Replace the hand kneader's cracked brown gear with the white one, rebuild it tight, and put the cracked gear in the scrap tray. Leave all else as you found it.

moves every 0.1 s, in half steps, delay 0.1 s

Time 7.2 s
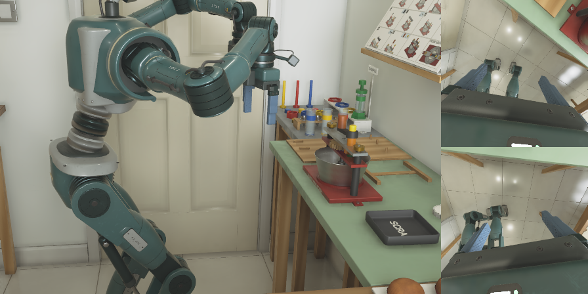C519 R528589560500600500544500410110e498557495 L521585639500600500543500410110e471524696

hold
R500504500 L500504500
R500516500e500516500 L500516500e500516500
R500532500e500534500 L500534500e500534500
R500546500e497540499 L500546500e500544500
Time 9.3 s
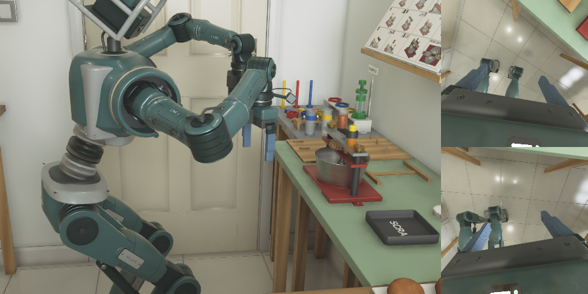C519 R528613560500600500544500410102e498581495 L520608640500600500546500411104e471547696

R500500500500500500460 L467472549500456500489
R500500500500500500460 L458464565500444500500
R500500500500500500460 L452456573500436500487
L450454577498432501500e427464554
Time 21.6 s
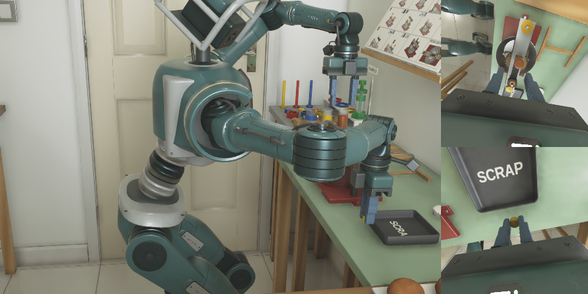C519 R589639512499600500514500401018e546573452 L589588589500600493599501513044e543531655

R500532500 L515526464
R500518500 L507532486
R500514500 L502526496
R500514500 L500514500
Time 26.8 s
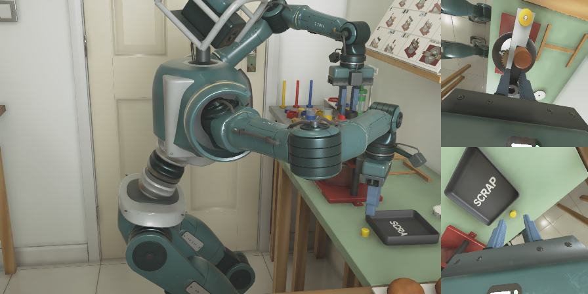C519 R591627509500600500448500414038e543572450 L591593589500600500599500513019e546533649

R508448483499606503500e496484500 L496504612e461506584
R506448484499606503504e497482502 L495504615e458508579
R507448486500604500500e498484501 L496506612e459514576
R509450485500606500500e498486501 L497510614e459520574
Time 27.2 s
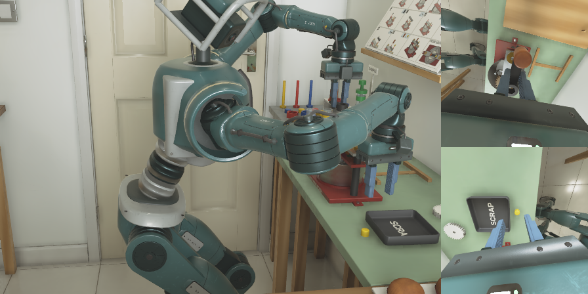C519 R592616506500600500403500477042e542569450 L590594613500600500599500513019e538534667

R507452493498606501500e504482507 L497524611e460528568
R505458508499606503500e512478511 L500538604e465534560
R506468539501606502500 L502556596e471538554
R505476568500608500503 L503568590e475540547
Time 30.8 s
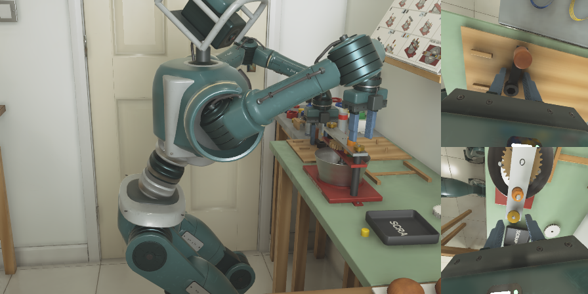C519 R595603561500600500587500550045e567540491 L591643670500600500599500513038e525567698

L500486500
L500472500
L499446498
L497424492500504500500
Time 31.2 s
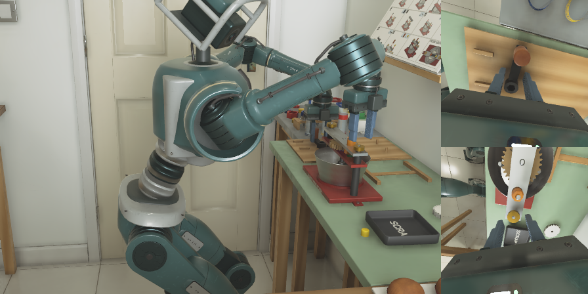C519 R595603561500600500587500550045e567540492 L591640670500600499599500513038e524566698

L492416469500524500500
L487422447500546500503e502466489
L483426425500562500500e508462483
L479428416500570500505
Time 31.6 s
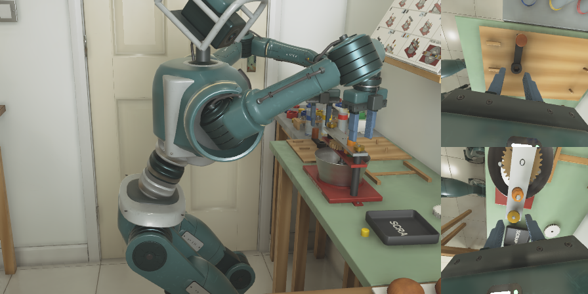C519 R595603561500600500587500550045e567540492 L590623664500600499600500495038e523560698

L477430412501574502500
L479432411501576502500
L485440405500584500500
L491450401498594501500e541472457
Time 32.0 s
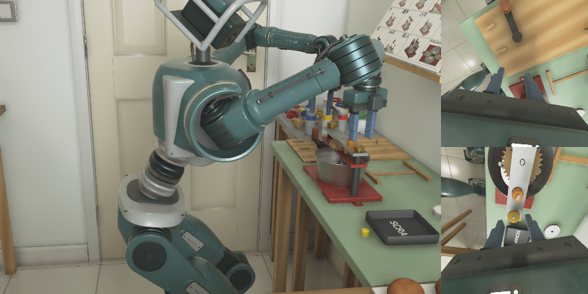C519 R595603561500600500587500550045e567540492 L585607645500600500582500443043e527553692

L502468404498602501500e549478450
L511484410500604500500e552490448
R500500500 L515494419500596500500e551500450
L513498432498582501500e541504457
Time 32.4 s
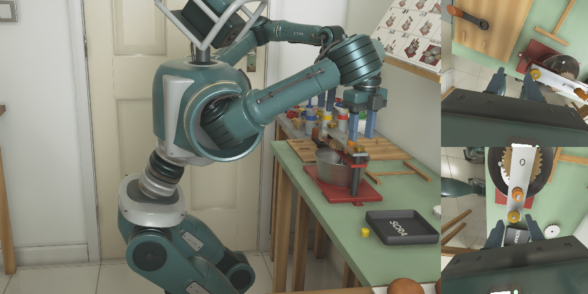C519 R595603561500600500587500550045e567540492 L585600624500600501521501402043e537548682

L509508454498556501500
L504516473499532498500
L502514489499516498500
L501512497
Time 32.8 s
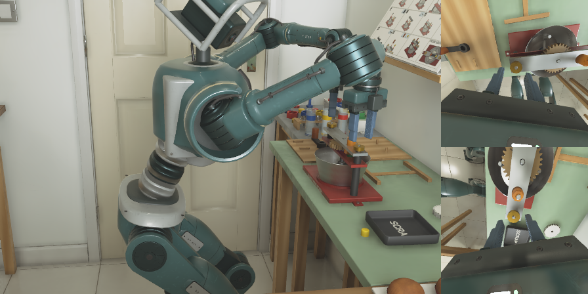C519 R595603561500600500587500550045e567540492 L587601613500600500476500403043e544549675

hold
hold
hold
L500500500
hold
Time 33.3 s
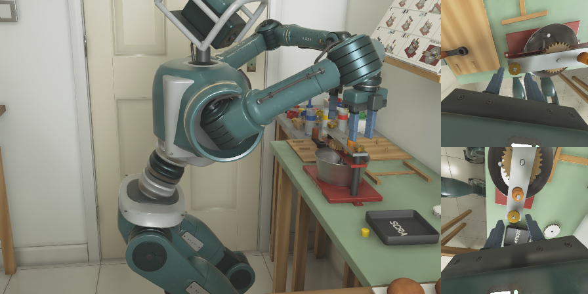C519 R595603561500600500587500550045e567540491 L587602613500600500474500403043e544550675

hold
R499514498500498500494 L500514500500500500496
R498528497500498500493 L500528500500500500495
R497536499 L500532500
R498532501500498500462 L500528500500500500462
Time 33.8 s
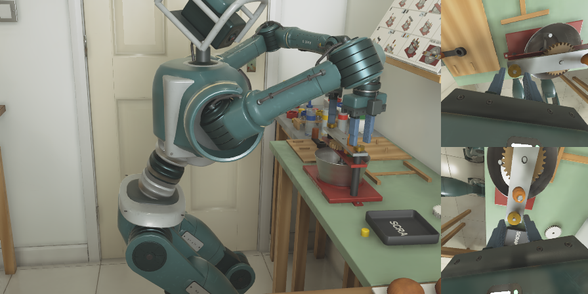C519 R595607561500600500586500551038e568542491 L587606613500600500474500403038e545552675

R500518500 L500518500
R500506500
hold
R500504500500494500500 L500504500500492500500
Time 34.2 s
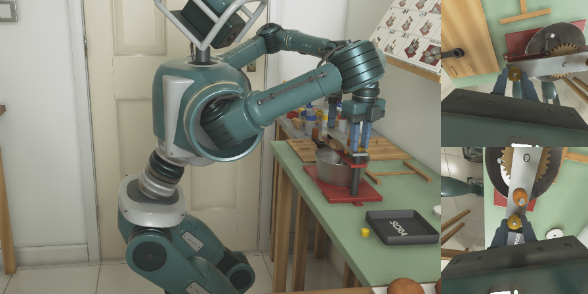C519 R595610561500600500586500552027e569543491 L587609613500600500474500403027e545553675

R500504500500454500500 L500504500500452500500
R500504500502412499500 L500504500500410500500e494480494
R500504500502394499500 L500504500500392500500
R502504499502388499500e507520493 L501504502500388500500
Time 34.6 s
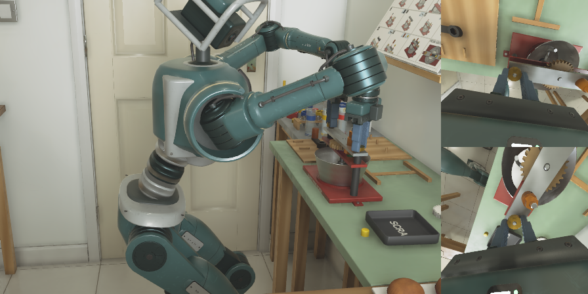C519 R595610561500600500557500582027e570545490 L587609613500600500518500402027e545551675

R502504499502388499500 L501504502500386500500
R501504497502388499500 L501504502501386502500e492474491
R501504497502390499500 L501504502500388500500
R501504497502388499500 L501504502500386500500
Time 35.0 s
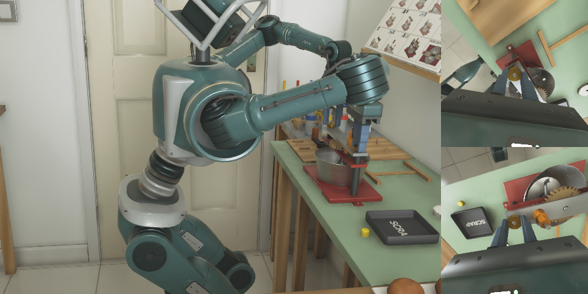C519 R595610561500600500477500597027e572549489 L587609612500600500585500447027e543546673

R501504497502388499500 L499504503501386502500e491476489
R501504497502390499500 L499504503501388502500
R501504497500390500500e505514497 L499504503501386502500
R501504497499390498500 L499504503501388502500
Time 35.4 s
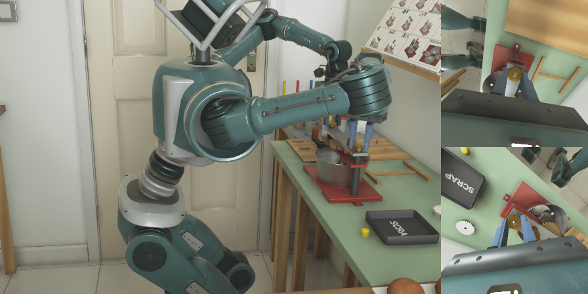C519 R595610561500600500413500549027e573554488 L588609612500600500596500528027e542541671

R501504497499388498500 L498504501501386502500e489470483
R501504497499388498500 L498504501500386500500
R501504497501386497500 L498504501500386500500
R501504497501388497500e502514496 L498504501499386503500e487470475
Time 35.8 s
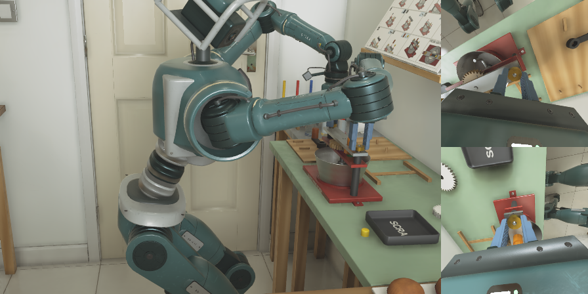C519 R595610561500600500405500469027e575557488 L588609613501600500543500591027e539535668

R501504497499388498500 L498504501499386503500e491480482
R501502497499388498500 L497504499501386502500e496492493
R501502497499388498500 L497504499500386500500e499498498
R501502497501388497500 L497504499498386501500e499498498
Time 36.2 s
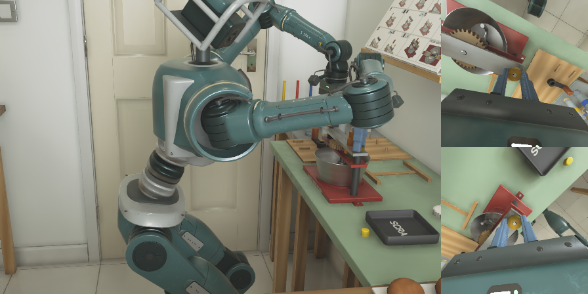C519 R595610561500600500458500409027e575560488 L588609613501600500461500592027e537531664

R501502497502388499500 L497504499498386501500e500496496
R501502497500388500500 L497504499499386503500e502500499
R501502497499388498500 L499504498499386503500e504506502
R501502497501394497500 L499504498498392501500e502500499
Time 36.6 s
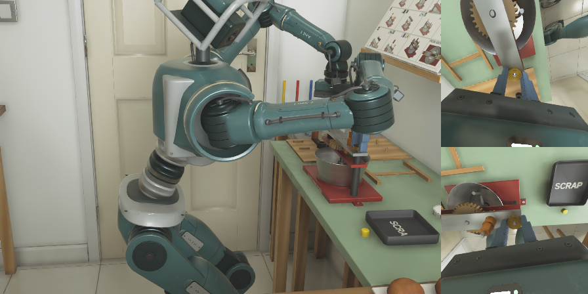C519 R595610561500600500539500408027e576563488 L588609613500600500405500532027e537530664

R501502497500420500500 L499504498500418500500
R501504497500452500510 L499504498500452500510
R501504497500478500500 L499504498500476500500
L502502499500492500500
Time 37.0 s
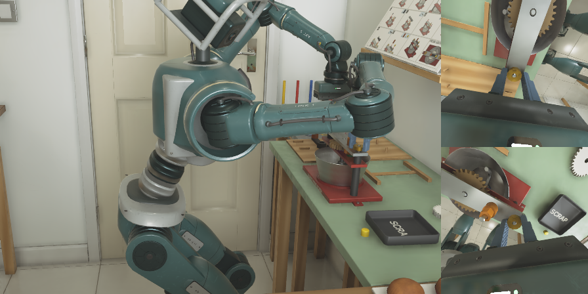C519 R595610561500600500579500439032e577565488 L587609613500600500402500481035e537529663

L500498500
R500498500500508500500 L500498500500508500500
R500498500500548500500 L500500500500550500500
R500500500498594501500 L500500500500594500500
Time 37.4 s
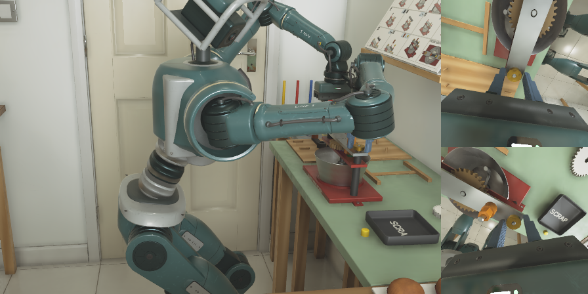C519 R595610561500600500575500434037e577566488 L587609613500600500401500486037e537529662

R500500500498616501500e497484502 L500500500500616500500
R500500500500618500500 L500500500500618500500
R500500500500620500500 L500500500500620500500
R500500500501620502500e494482499 L500500500500620500500
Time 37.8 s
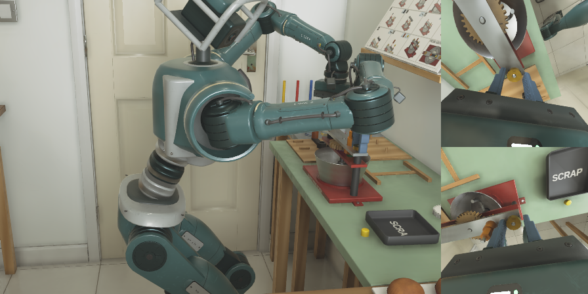C519 R595610561500600500500500400037e576563488 L587609613500600500425500566037e539536668

R501500502501618502500 L500502500500618500500
R500498500500620500500 L500502500500620500500e509524513
R500500500500620500500 L500500500500620500500
R500500500501618502500 L500500500500618500500
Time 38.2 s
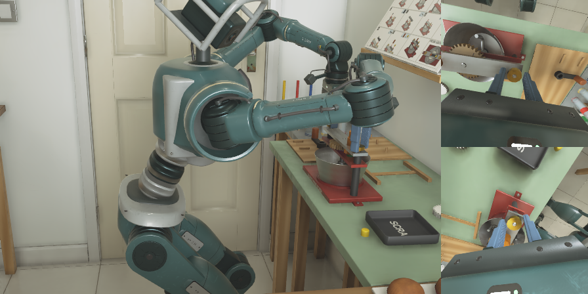C519 R595610561500600500421500438037e575560488 L588609613500600500505500600037e542542671

R500500500501618502500e494482502 L500500500500618500500
R500500500498620501500 L500500500500620500500
R498500501498618501500 L500500500500618500500e505520508
R500500500500618500500 L500502500500618500500
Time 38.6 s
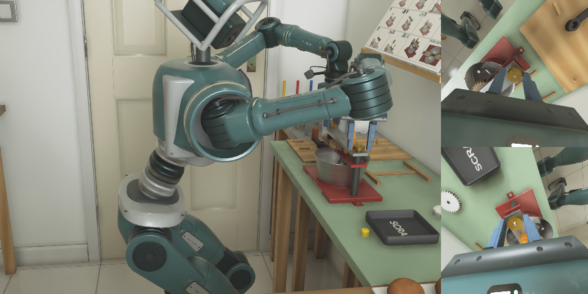C519 R595610561500600500403500522037e574556488 L587609613500600500581500559037e544548674

R500500500501618502500 L500500500500618500500
R500500500501618502500e492478503 L500502500498618501500e506520506
R500500500500620500500 L500502500498618501500
R498500501498620501500 L500500500500620500500
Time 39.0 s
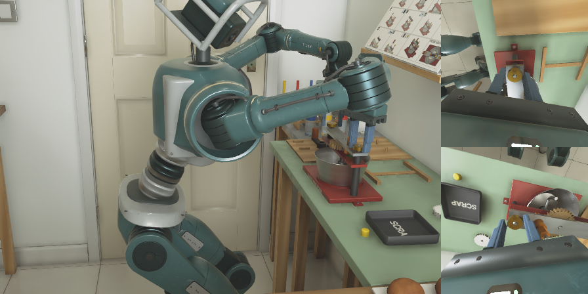C519 R595610561500600500456500590037e573552488 L588609613500600500597500474037e545553675

R500500500498620501500 L500500500500620500500
R500500500500618500500e490474506 L500500500500618500500e504514502
R500500500501620502500 L500500500500620500500
R500500500501620502500 L500500500500620500500
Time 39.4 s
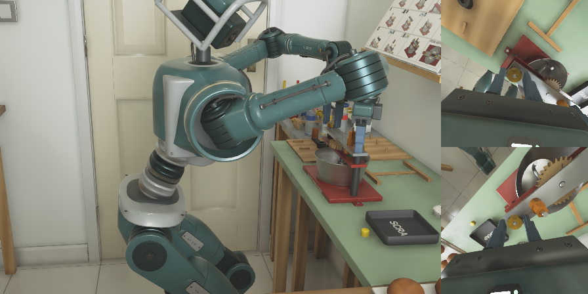C519 R595610561500600500543500591037e571547489 L588609613500600500541500409037e547557676

R501500502499620503500 L500502500500620500500
R498500501498612501500e489472512 L500500500500612500500e503512501
R500500500500582500500 L500500500500582500500
R500498500500548500463 L500500500500548500463
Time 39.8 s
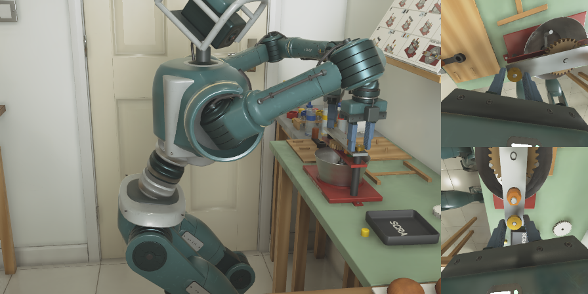C519 R595610561500600500596500528037e568542491 L587609613500600500458500409037e548561677

R500500500500520500500 L500500500500522500500
R500500500500506500500
L500500500
hold
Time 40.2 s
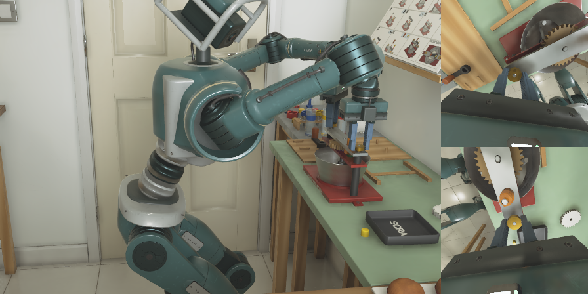C519 R595610561500600500599500513027e568540492 L587609613500600500445500417027e548562677

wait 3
R499500498
hold
hold
R499500498500450500500 L500500500500450500500
R499500498500400500500 L500500500500400500500e496484498
R499500498500380500500 L500500500500382500500
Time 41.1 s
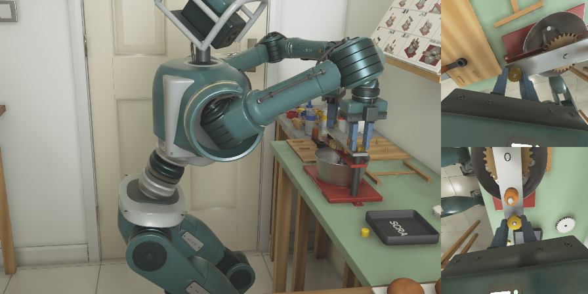C519 R595610561500600500593500537027e568542491 L587609613500600500468500405027e548561677

R499500498499380498500e509522492 L500500500500380500500
R499500498501380497500 L500500500500382500500
R499500498501380497500 L501500502500382500500e493478497
R499500498502378499500 L501500502500380500500
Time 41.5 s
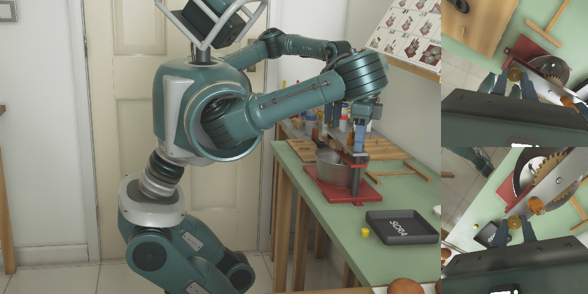C519 R595610561500600500529500596027e571547490 L587609613500600500553500415027e547558676

R499500498502380499500e507520493 L501500502500382500500
R498500497502380499500 L501500502500382500500
R500500496502378499500 L499500503500378500500
R500500496502380499500 L499500503500380500500e491476494
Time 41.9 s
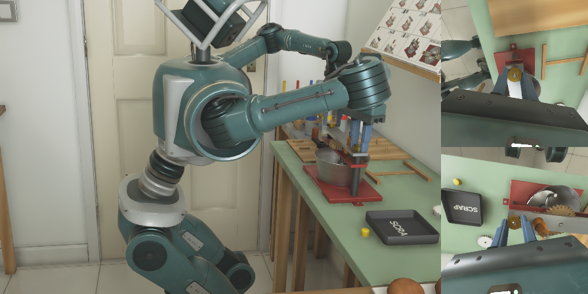C519 R595610561500600500443500582027e573552489 L588609613500600500599500489027e546553675

R500500496499380498500e504516495 L499500503501382502500
R500500496499380498500 L498500501501380502500
R500500496499382498500 L498500501501380502500
R500500496499380498500e505518497 L498500501500380500500
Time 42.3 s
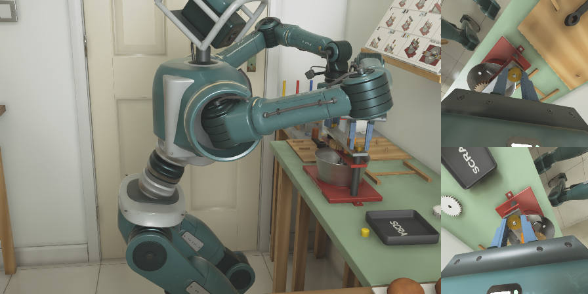C519 R595610561500600500400500508027e574556488 L588609613500600500571500571027e544548674

R500500496501378497500 L498500501500380500500e489472490
R500500496501380497500 L498500501501382502500
R500500496501378497500e503514498 L498500501498380501500
R500500496499380498500 L498500501500382500500
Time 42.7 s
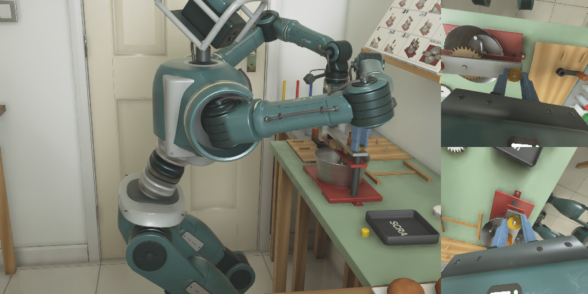C519 R595610561500600500432500427027e575560488 L588609613500600500489500599027e542543672

R500500496501378497500 L497500499500380500500e488468481
R500500496501380497500 L497500499500382500500
R500500496501380497500e502512499 L497500499498382501500
R500500496499380498500 L499500498498382501500
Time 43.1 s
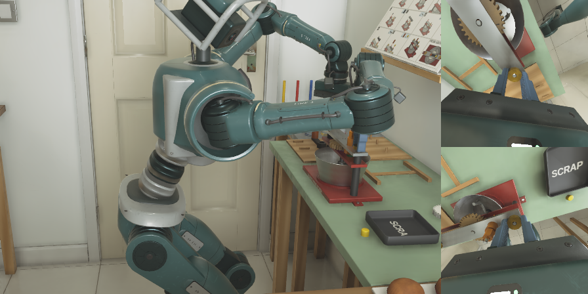C519 R595610561500600500514500401027e576563488 L588609613500600500416500554027e540536668

R500500496499384498500 L499500498500386500500e487466473
R500500496499416498500 L499500498501416502500
R500500496500450500510 L499500498501452502510
R500500496500476500500 L499500498500478500500
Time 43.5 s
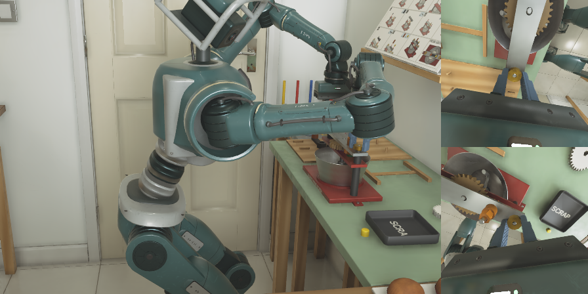C519 R595610561500600500575500434027e577566488 L588609613500600500401500485027e537530664

hold
hold
R501500502499508498500 L501498502500508500500
R500500500500550500500 L500498500500550500500
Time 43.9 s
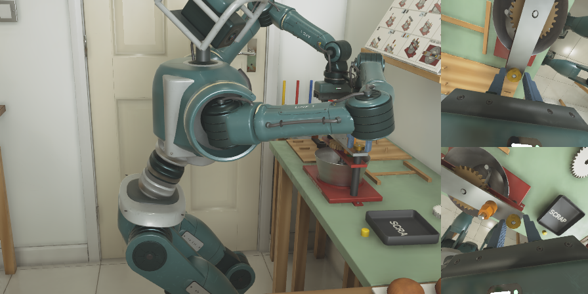C519 R595610561500600500579500439037e577566488 L587609613500600500402500480037e537529663

R500500500500594500500e496486498 L500500500500594500500
R500500500498616501500 L500502500500616500500
R500500500499618503500 L500500500500618500500
R500500500501620502500e494484499 L500500500500620500500
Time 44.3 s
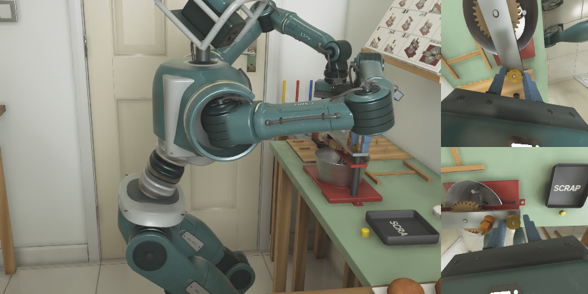C519 R595610561500600500522500403037e576564488 L587609613500600500412500547037e539534667

R500500500500620500500 L501500502500620500500e510528515
R500500500500618500500 L501500502500618500500
R498500501500618500500 L500500500500620500500
R500500500501618502500 L500502500500620500500
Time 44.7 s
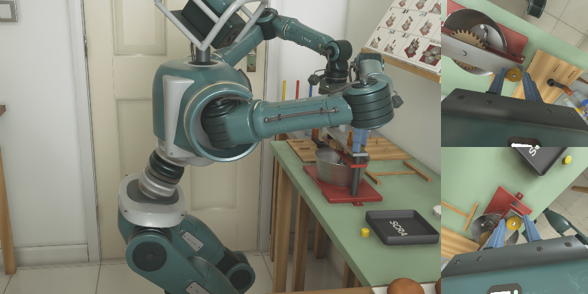C519 R595610561500600500438500422037e575561488 L587609613500600500482500598037e541541671

R500500500501620502500e494480502 L500502500500620500500e508522509
R500500500498620501500 L500500500500618500500
R498498501498618501500 L500498500499618498500
R501500502500618500500 L500500500499618498500
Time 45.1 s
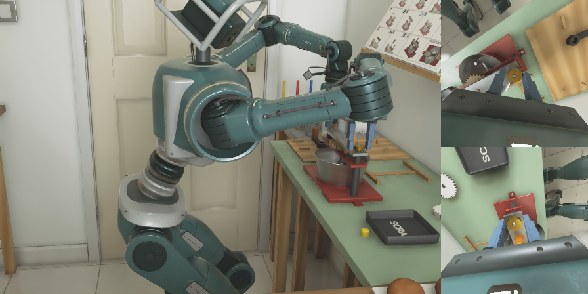C519 R594610561500600500400500500037e574557488 L587609613500600500566500575037e543546673

R500500500500620500500e493480500 L500502500500618500500e508520505
R499500498501620502500 L500502500500620500500
R500500500501620502500 L500500500500620500500
R500500500500620500500e491476504 L500500500500620500500
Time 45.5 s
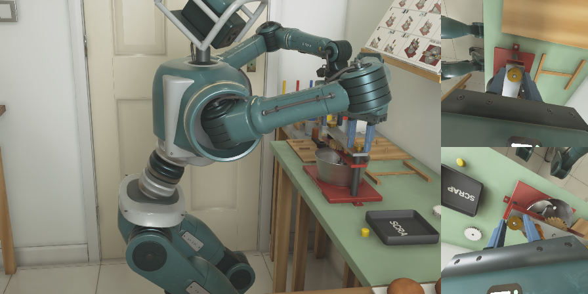C519 R594610561500600500438500578037e573553488 L588609613500600500600500496037e545552675

R500500500498618501500 L500500500500618500500
R500498500498618501500 L500500500500620500500e506514501
R501500502501618502500 L500500500500618500500
R501500502500618500500 L500500500500618500500
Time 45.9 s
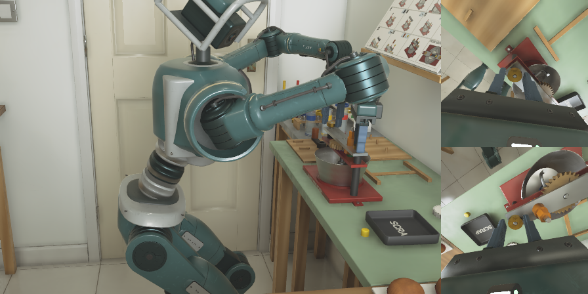C519 R595610561500600500522500598037e571548489 L588609613500600500559500419037e546556676

R498500501498618501500e488472508 L500500500500618500500
R498500501501620502500 L500500500500618500500
R500500500501614502500 L500500500500612500500e503510501
R502500499498582501500 L500502500500582500500
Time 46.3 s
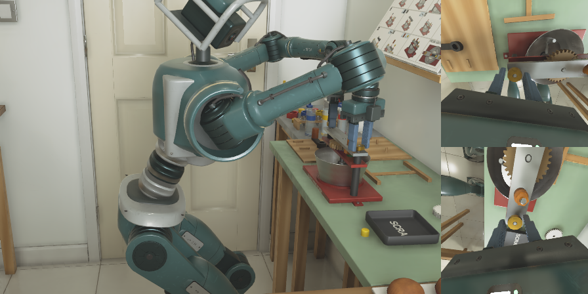C519 R594610561500600501590500544037e569543490 L587609613500600500475500403037e548560677

R500500500498548501463 L500500500500550500463
R500500500500522500500 L500500500500522500500
L500500500500506500500
hold
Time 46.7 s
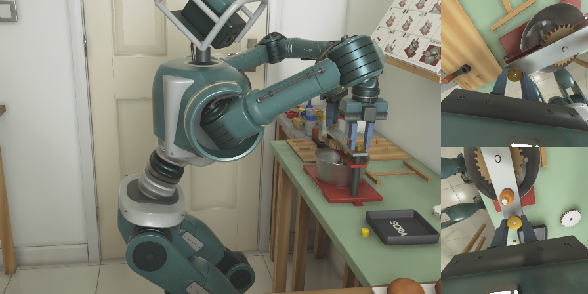C519 R595610561500600500599500513027e568541492 L587609613500600500445500417027e548562677

hold
hold
R499500498500450500500 L500500500500450500500
R499500498500400500500 L500500500500400500500
R499500498500382500500e509522492 L500500500500382500500e494480499
